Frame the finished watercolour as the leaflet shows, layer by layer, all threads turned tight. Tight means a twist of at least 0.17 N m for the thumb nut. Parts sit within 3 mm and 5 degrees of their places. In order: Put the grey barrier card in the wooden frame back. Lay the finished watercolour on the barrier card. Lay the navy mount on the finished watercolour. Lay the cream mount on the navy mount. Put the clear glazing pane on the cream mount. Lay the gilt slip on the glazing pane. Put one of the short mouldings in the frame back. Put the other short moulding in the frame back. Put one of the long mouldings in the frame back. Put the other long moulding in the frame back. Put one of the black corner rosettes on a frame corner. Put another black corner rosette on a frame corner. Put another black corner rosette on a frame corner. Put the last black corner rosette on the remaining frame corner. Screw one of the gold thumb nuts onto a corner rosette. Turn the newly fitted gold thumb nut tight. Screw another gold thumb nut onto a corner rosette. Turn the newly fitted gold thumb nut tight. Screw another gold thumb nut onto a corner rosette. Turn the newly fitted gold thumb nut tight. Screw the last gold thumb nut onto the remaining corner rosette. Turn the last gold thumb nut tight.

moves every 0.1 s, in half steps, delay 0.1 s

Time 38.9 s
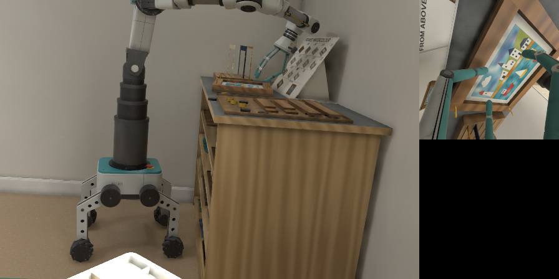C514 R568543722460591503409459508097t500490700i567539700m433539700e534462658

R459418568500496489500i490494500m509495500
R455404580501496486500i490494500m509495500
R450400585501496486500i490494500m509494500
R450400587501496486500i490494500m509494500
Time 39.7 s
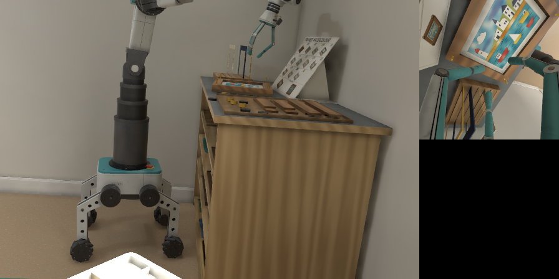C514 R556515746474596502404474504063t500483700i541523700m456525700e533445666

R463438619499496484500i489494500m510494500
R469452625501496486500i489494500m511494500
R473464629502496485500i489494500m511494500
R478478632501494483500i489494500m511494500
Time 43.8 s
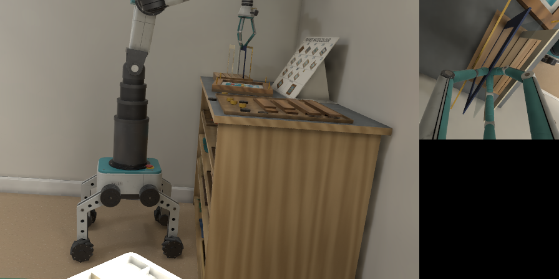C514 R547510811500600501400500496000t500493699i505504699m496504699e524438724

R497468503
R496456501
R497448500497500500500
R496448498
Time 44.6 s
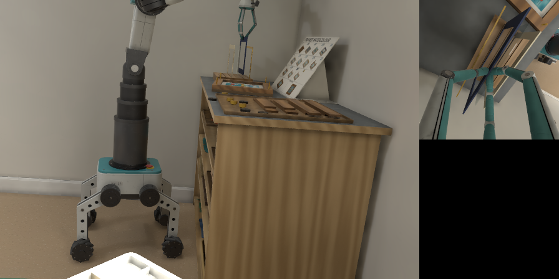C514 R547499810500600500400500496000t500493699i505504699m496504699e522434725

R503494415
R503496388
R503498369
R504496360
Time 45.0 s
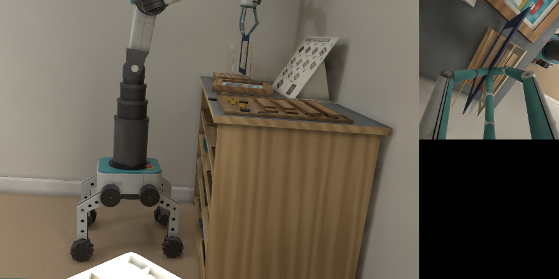C514 R548498796500600500400500496000t500493699i505504699m496504699e525430712

R504496360
R502496361
R502498364
R499500364499498501500i487487493m513487492e493502370
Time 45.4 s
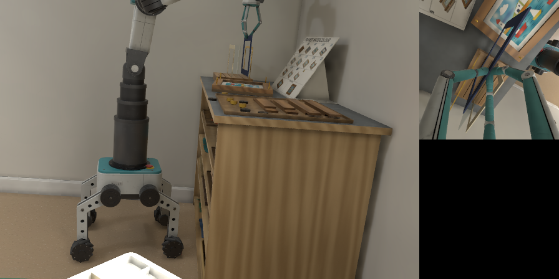C514 R549498772501600501400501496000t500493699i505504699m496504699e529428687

R489502365499494501500e486506371
R476504366499490501500e478508368
R458508373499486501500
R445512382499482501500
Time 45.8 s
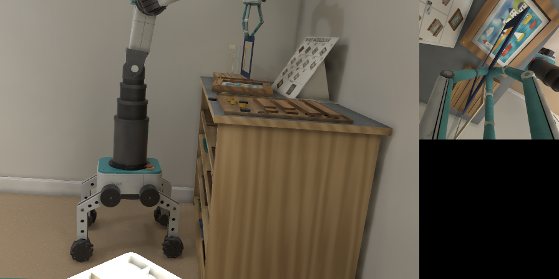C514 R547498749500600501400500492000t500493699i505503699m496503699e526428665

R437514400497480500500
R438512416497480500500
R446510436499482501500i488487493m512487493
R456508450499484501500
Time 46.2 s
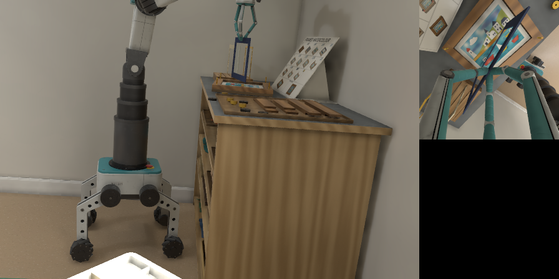C514 R537501732501600500402501481000t500493699i505503699m496503699e521431646

R469506466
R480504478499494501500
R488500490
hold
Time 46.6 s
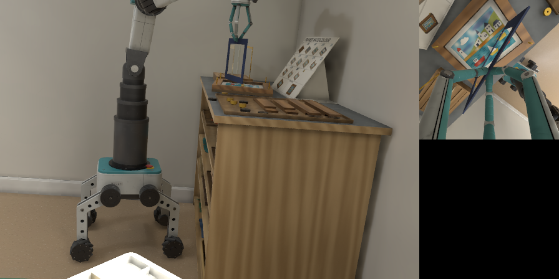C514 R533502725500600500403500475000t500492699i505503699m496503699e518433638

hold
hold
hold
Ri489488494m511487494
R497504503
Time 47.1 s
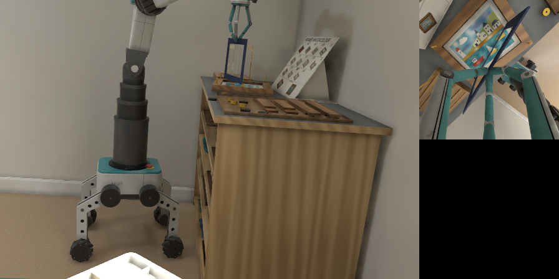C514 R532502725500600500403500475000t500492699i505503699m496503699e518433638

R499512501
R499518501
R499518501501502499500
R494514503501504499500e497506491
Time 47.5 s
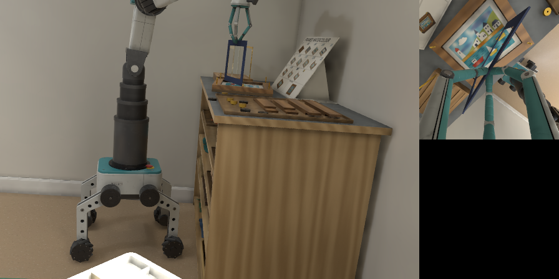C514 R532505725500600500403500475000t500492699i505503699m495503699e518434638

R491508503501506499500e495500491
R484504504500510500500
R474502505500518500500
R463500504500528500500
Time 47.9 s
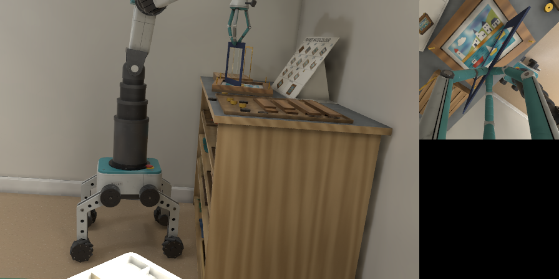C514 R531506725500600501402500479000t500492699i505503699m495503699e518434637

R452498504500538500500
R447498505500540500500
R450498505500538500500
R463498504500528500500
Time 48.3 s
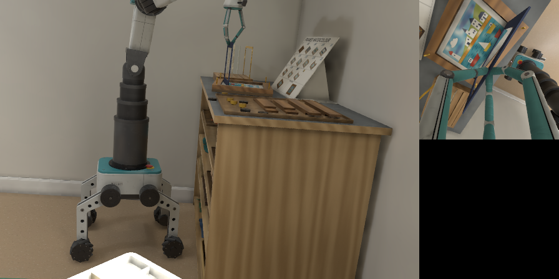C514 R524507726500600501400500500000t500492699i505503699m495503699e517433637

R477498505i490487494m510487494
hold
R494500503500502500500
hold
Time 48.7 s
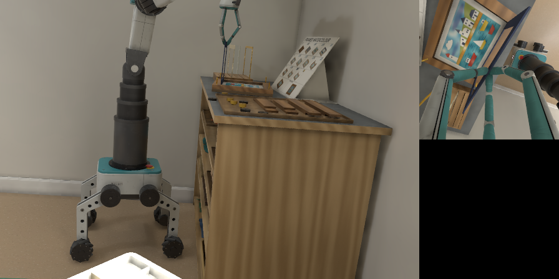C514 R520507726500600501400500509000t500492699i505503699m495503699e517431638

R497500500
R500500500500500503500
R503500500
R518500499500500511500
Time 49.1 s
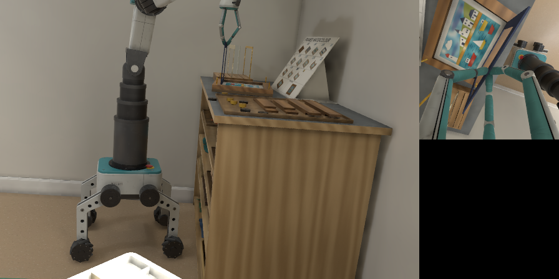C514 R520507726500600501400500510000t500492699i505503699m495503699e517431637

R545502499502500523500
R571508497503500535500e520544501
R588514495504500543500e525546509
R592522493503500544500
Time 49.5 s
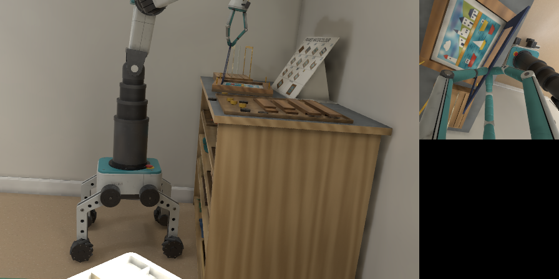C514 R527508726486599502401486510000t500492699i505503699m495503699e518435637

R589528493504500543500
R587536493503500538500
R582542494503500533500
R578548496502500526500
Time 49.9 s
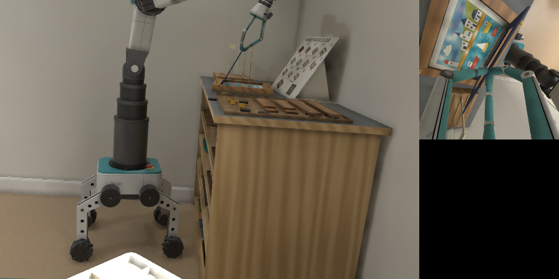C514 R541512724462592504408461509000t500492700i505503699m495503699e524443643

R571554497501500518500i491487494m509487494
R561556498501500513500
R548554496i484491493m516491492
R534544498
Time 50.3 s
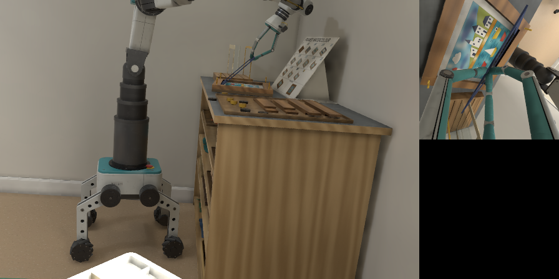C514 R553521723450587505414450509001t500490700i505502698m495502699e530452651

R520532498
R508518500
R501508501
hold
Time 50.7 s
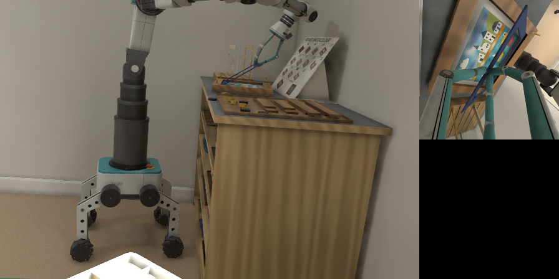C514 R557526723450586505414450508001t500490700i504503698m496504698e532455654

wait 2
Rt500502499i503502499m497502499
Rt500503498i507504502m493504502
Ri509505503m491505503
Ri509504503m491504503
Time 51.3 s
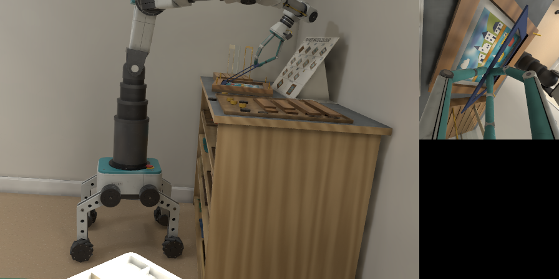C514 R557527723450587505414450508004t500491700i506506698m494506698e532455654

Ri510503502m490503502
Ri510503502m490503502
Rt500501501i509505502m491504502
Rt500500502i508506502m491506502
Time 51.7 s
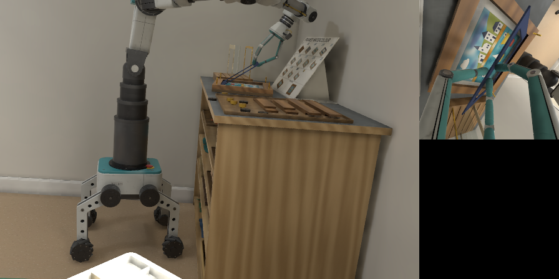C514 R557527723451587505414450508020t500493698i518511702m482511702e532455654

Rt500499502i508506502m492506502
Rt500499500i509506501m492506501
Ri509505501m491506501
Ri509505501m491506501
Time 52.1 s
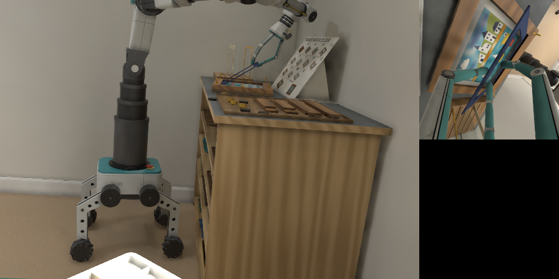C514 R557526723451587505414450508037t500492700i529518704m471518704e532455654

Ri509505501m491505501
Ri508505500m491505500
R499502501500500497500i507504500m493504500
R501510501500500492500i506504499m493504499
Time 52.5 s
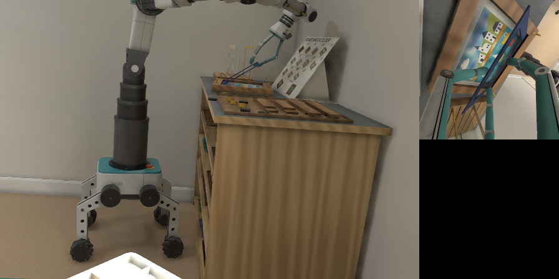C514 R557526723451587505414450508055t500492700i540524705m460524705e532455654

R506526500499500487500i506504499m494504499
R513546499498498486500i506503499m494503499
R517560498498498489500i507504499m494504499
R521566499497500491500i506504499m494503499
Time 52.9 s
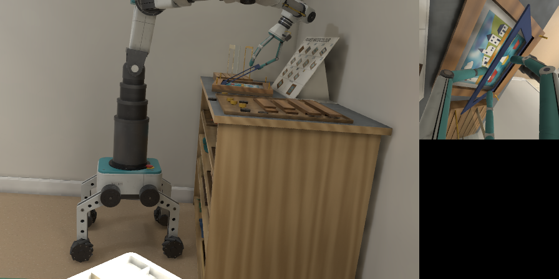C514 R558530723456590505411455508067t500492700i547529704m452529704e531456653

R521564499i506504499m494503499e505522512
R518560499i506503499m494503499e505528512
R514548501500500497500i506503499m494503499e507522513
R510532499i505503498m495503498
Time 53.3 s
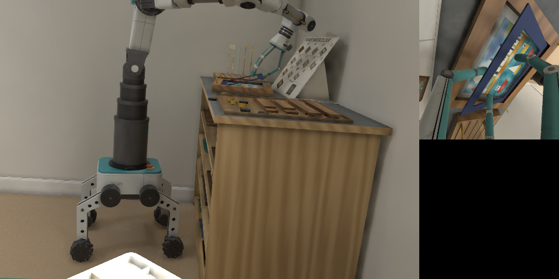C514 R563542722459591504409458509078t500492700i555533703m445533703e533460655

R508514500i505503498m495503498
R511504500i505503498m495503498
R514500501i506503498m494504498
R514498501
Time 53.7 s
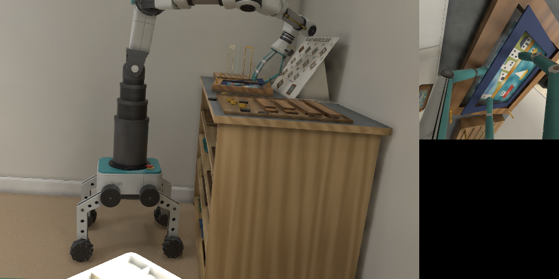C514 R565546722459591504409459509088t500492700i561537701m439536701e533462656

R510496499i503502499
hold
R501492501
R501486501i501500500m499500500
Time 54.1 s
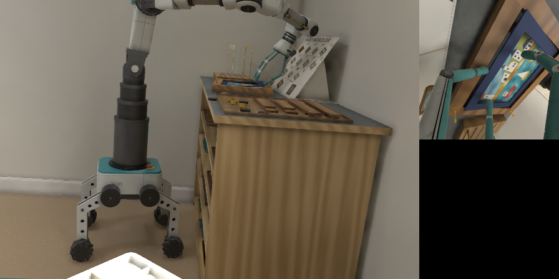C514 R567546722459591504409459509095t500492700i566539699m434539699e534462657

R500482503
R499480501i502500500m498500500
R497484500
hold
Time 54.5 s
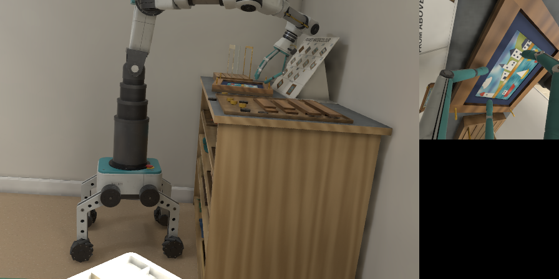C514 R568544722459591504409459509096t500492700i567539699m434539699e534461658

hold
hold
R487484512t500492500i497498500m503498500
R474466527500498494500i492495500m507495500
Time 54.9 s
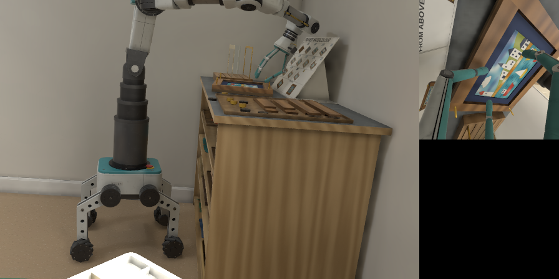C514 R568543722459591504409459509097t500491700i567539699m433539699e534461657

R452440548500498492500i489493500m511494500
R435422563500496489500i489494500m511494500
R425408575501496486500i489494500m511494500
R421406579501494486500i489494500m511494500
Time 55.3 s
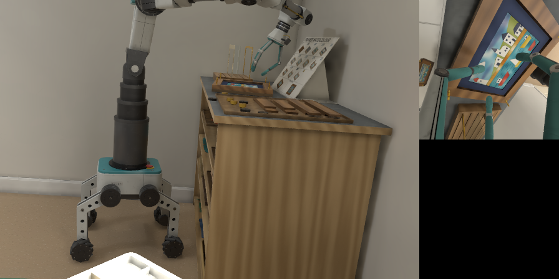C514 R560534729464593503407464507083t500484700i555532699m445532699e533456656

R419404581501496486500i489494500m511494500
R419406581501496486500i489494500m511494500
R425408586501496486500i489494500m510494500e493436539
R427414595501494486500i490494500m510494500e495438556
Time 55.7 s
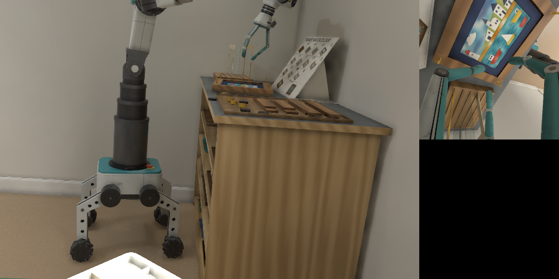C514 R548518743473596503404473505062t500484700i541524699m458525699e531446659

R433424604501494486500i490494500m510494500e495438571
R439434614499494484500i490494500m510494500e496446586
R448446623499496484500i490494500m510494500
R456460631499496484500i490494500m510494500
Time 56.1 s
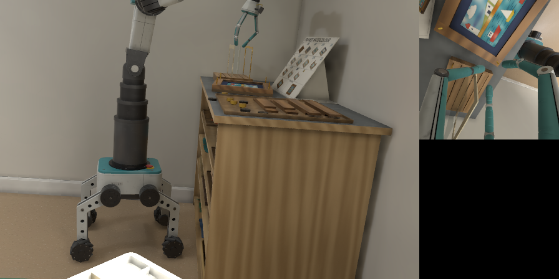C514 R538506760481598501402481501043t500484700i529517699m471517699e530435670

R467474637501496486500i490494500m510494500
R475486641501494486500i490494500m510494500
R482494642501494483500t500503499i497498499m503498499
R486498641501494483500t500508497i493496497m507496497
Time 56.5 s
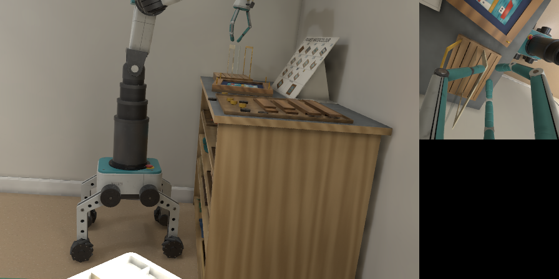C514 R534502783489599500401489499024t500484700i517510699m483510699e529429692

R487500633501496486500t500499500i498499500m502499500
R489502620501496486500t500502499i495497499m505497499
R491502590t500505499i491495498m509494498
R492500562500498492500t500498501i501500501m499500501
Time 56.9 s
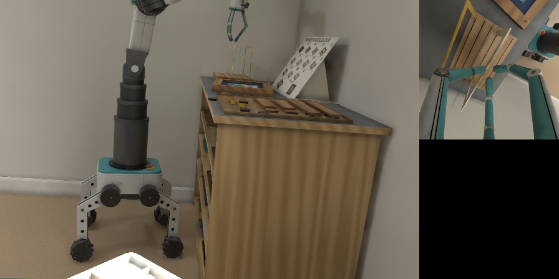C514 R533503805497600499400497496015t500487698i512507698m487507698e524429714

R496498531m497502502
Rt500493502
hold
R497498500
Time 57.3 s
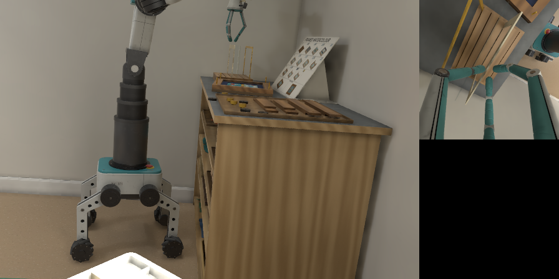C514 R532503811500600499400500496019t500484700i514508699m486508699e521430722

hold
hold
R497510500501500499500
R497522500
R497534500
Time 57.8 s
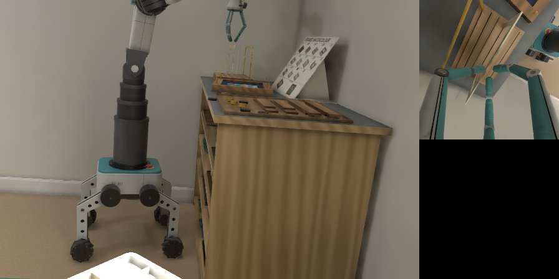C514 R532503811500600500400500496019t500484700i514508699m486508699e522430722

R497536500
R497528500
R497520500
R497508503
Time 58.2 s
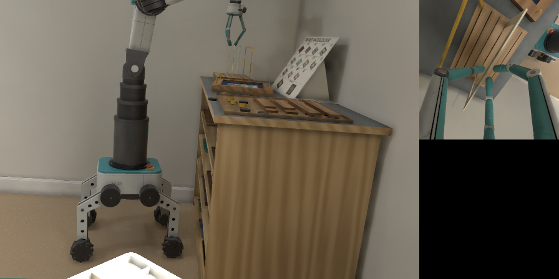C514 R532509810500600500400500496019t500484700i514508699m486508699e523432721

hold
hold
hold
hold
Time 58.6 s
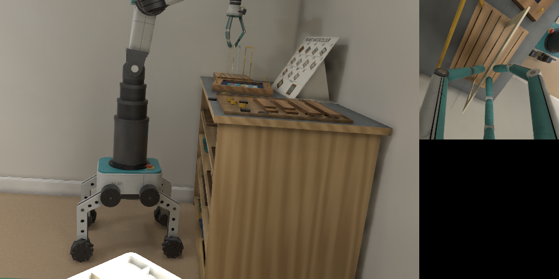C514 R532510811500600500400500496019t500484700i514508699m486508699e523433721

Rt500505500i496498500m504498500
hold
Rt500505500m504498500
Rt500505500i496498500m504498500
Rt500505500m504498500
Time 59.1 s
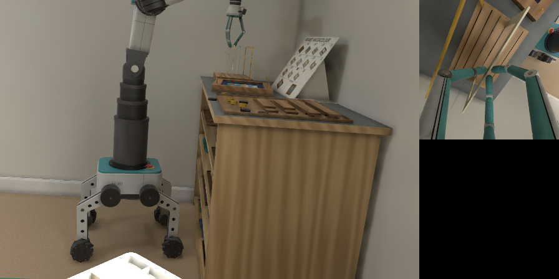C514 R532510811500600500400500496010t500489700i510506699m490506699e523433721

Rt500505500i496498500m504497500
Rt500500499i496497500m500499500
Rt500500499i496497500
Ri495497500
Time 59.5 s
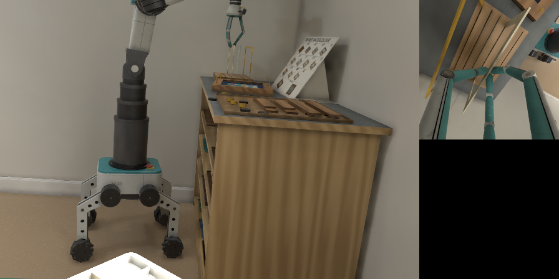C514 R532510811500600500400500496005t500491700i507505700m492505700e523433721

Rt500504499i497498499m504498499
Rt500509497i492494496m510494496
Rt500514495i487490493m516490493
R497494500t500515494i485489491m516490492
R497488500i485489492m515490493
